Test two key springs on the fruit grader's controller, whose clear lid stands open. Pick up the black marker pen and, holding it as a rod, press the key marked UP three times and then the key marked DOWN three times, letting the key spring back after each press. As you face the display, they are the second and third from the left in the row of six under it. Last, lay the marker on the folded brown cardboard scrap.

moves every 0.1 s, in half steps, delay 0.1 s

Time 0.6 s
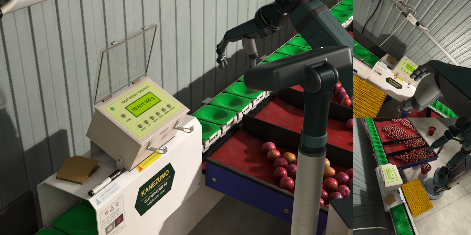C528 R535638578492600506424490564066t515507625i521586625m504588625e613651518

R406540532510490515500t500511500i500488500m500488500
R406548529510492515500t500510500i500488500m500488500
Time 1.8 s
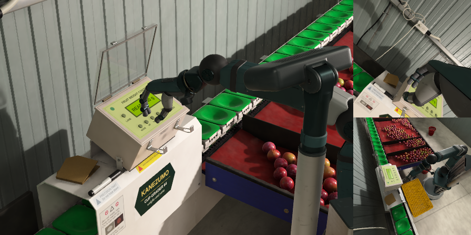C528 R482678592470595513420468551023t515528624i521565625m504567625e600650529

R427580513500496503500
R428582512497498503500
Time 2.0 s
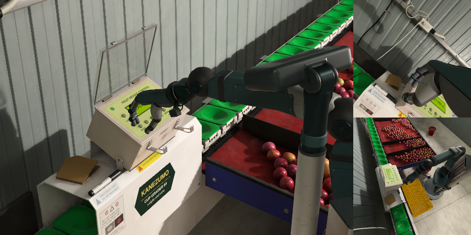C528 R475687594469594513420467550027t515526624i521567625m504567625e595650532

R430582514497498503500
R431580512
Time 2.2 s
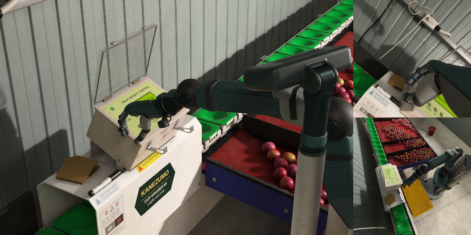C528 R467696595469594512420467550027t515526625i521568625m504568625e588651535

R440578510500498503500
R450574509
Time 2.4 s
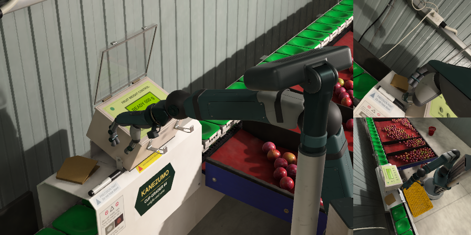C528 R460704596468594511419467549027t515526625i521568625m504568625e581653539

R463564509498500501500
R473554508
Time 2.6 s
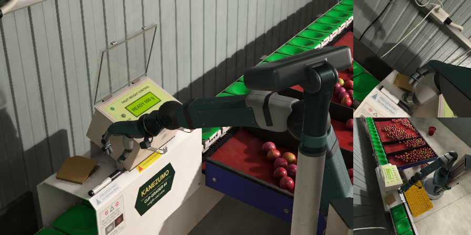C528 R455712597468594511419467549027t515526625i521568625m504568625e576655541

R484536503
R493516501
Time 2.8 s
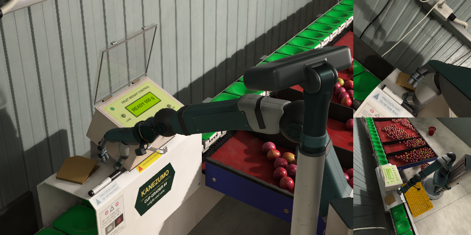C528 R452717598468594510419467549027t515526625i521568625m504568625e572657543

hold
hold
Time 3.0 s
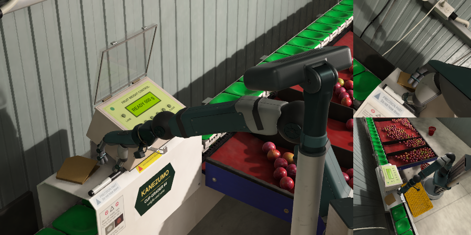C528 R452718598467594510419467549027t515526625i521568625m504568625e571657543

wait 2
R492526507497502500500
R484550512496502498500
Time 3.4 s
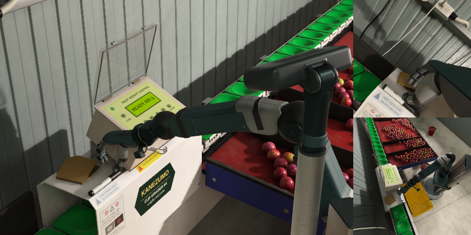C528 R452718598467594510420467549027t515526625i521568625m504568625e571657543

R478564514496502498500
R478560514496502498500
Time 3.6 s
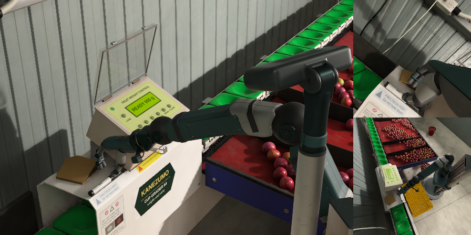C528 R450725600468594509420468551027t515526625i521568625m504568625e568659545

R481552511496502498500
R484544509497502500500
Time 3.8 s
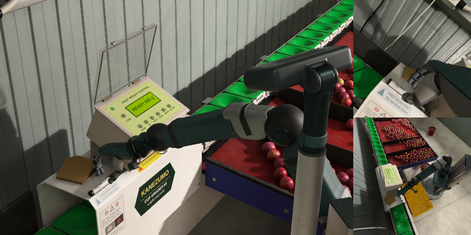C528 R447731601469595508420470552027t515526625i521568625m504568625e564661547

R488532505
R494520502
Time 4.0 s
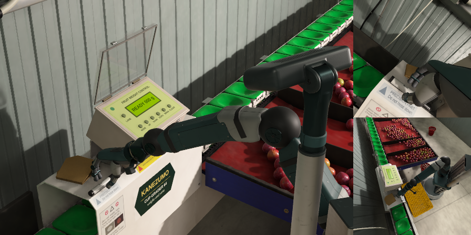C528 R446735602469595507420470552027t515526625i521568625m504568625e561663548

R496510501
hold
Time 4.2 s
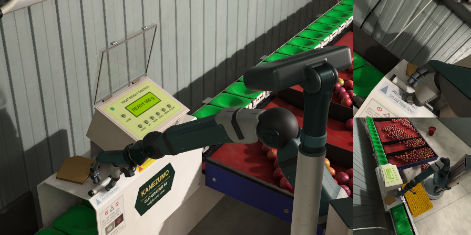C528 R445737602469595507420470552027t515526625i521568625m504568625e560664549

R500500500
Rt500506500i500496500m500496500
hold
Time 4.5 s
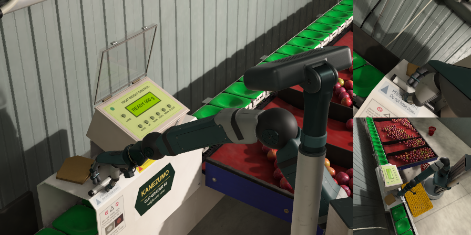C528 R445737602469595507420470552027t515526625i521568625m504568625e560664549

Rt500506500i500496500m500496500
Rt500505500i500496500m500496500
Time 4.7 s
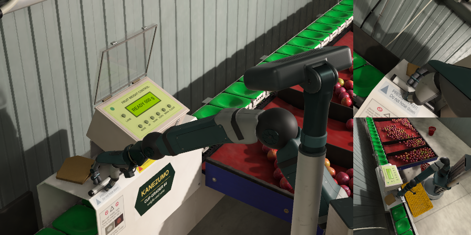C528 R445737602469595507420470552020t515530625i521565625m504565625e560664549

Rt500500499i500496500m500496500
Ri500496500m500495500
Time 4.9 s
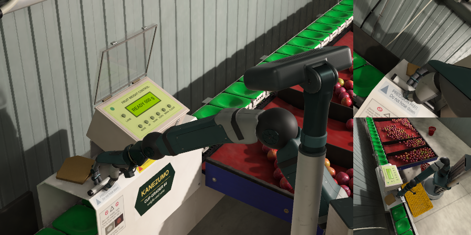C528 R445737602469595507420470552016t515532625i521563625m504563625e560664549

Rt500502499i500501500m500501500
Rt501510498i500498499m500500499
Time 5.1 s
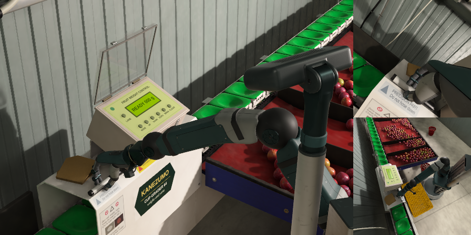C528 R445737602469595507420470552015t515531624i521561625m504561625e560664549

Rt501517496i500493498m500498499
Rt502519494i499489496m500494497
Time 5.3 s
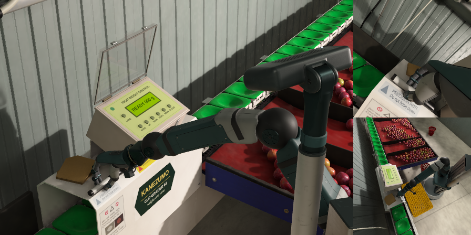C528 R445737602469595507420470552014t515532624i521562625m504562625e560664549

Ri499489496
Ri499488496m500493497
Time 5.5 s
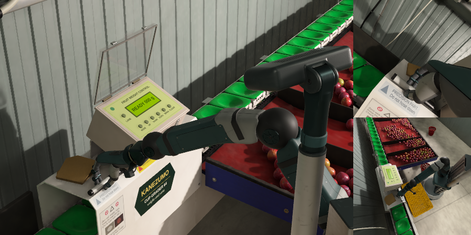C528 R445737602469595507420470552012t515534624i521561625m504562625e560664549

Ri500489496
Rt501517494
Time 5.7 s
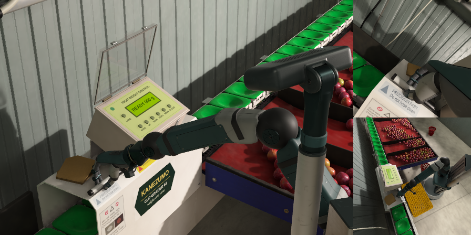C528 R445737602469595507420470552012t515534624i521561625m504561625e560664549

Rm501495498
R500500500498502501500
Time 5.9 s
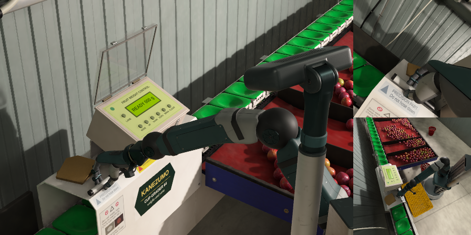C528 R445737602469595507420470552012t515534624i521560625m504561625e560664549

R499492498495506507500
R500482497492510515500
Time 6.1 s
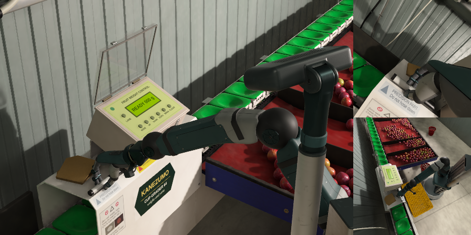C528 R445737602469595506421470553012t515534624i522560625m504561625e560664549

R501470492488512523500
R499460487487514530500
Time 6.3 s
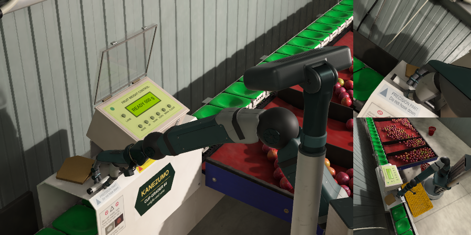C528 R445736602464593505424468556012t515534624i522560625m505561625e561664549

R503456482485514532500
R508452479482514531500
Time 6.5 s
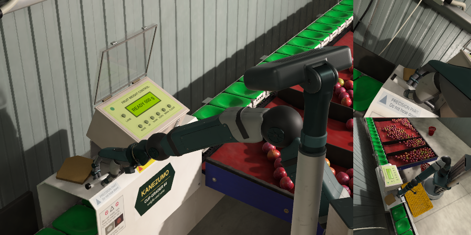C528 R444731600455589503431463562012t515534624i522560625m505561625e563662547

R518452479482512531500
R528452478482512531500
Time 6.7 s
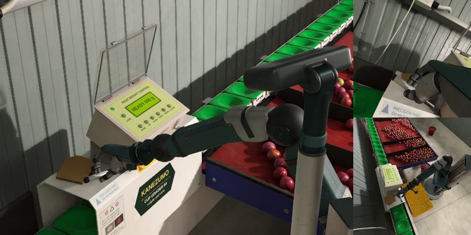C528 R445726598445583500438459567012t515534624i522560625m505561625e566660546

R542452482482512531500
R555454487481512533500
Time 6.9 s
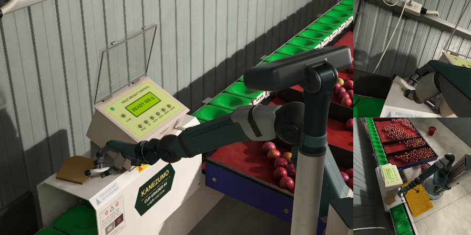C528 R446722596438578498444458571012t515534624i522560625m505561625e570658543

R564456492481514533500
R568458496482514531500
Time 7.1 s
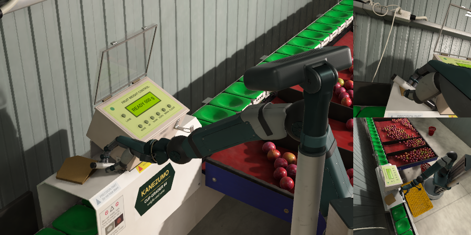C528 R451717594429570496453456577012t515534624i522560625m505561625e576655541

R572458503482514531500
R572458509482514531500
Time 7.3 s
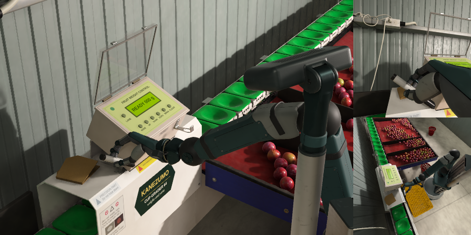C528 R459711594419558495464457583012t515534624i522560625m505561625e582653538

R568456515484512530500
R562454520485512532500
